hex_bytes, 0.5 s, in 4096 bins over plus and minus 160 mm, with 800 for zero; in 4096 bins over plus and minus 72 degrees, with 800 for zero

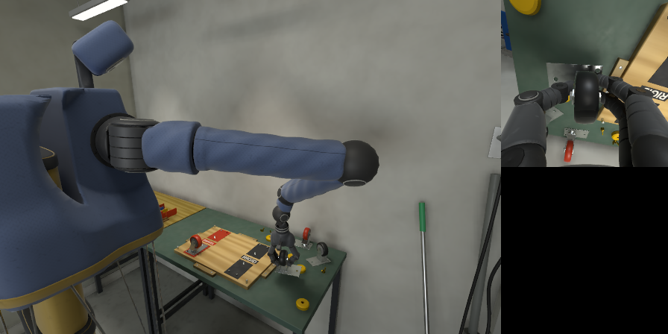R 150 729 1022, 8 99 13, -92 3 38, 30, tips 0 -26 175, 15 26 177, -15 26 177. Base. Camera 826, 0 26 97, 100 1 0

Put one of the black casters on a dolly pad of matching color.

8D0C7A7098716F545BE66800800800800800800800800800800800800
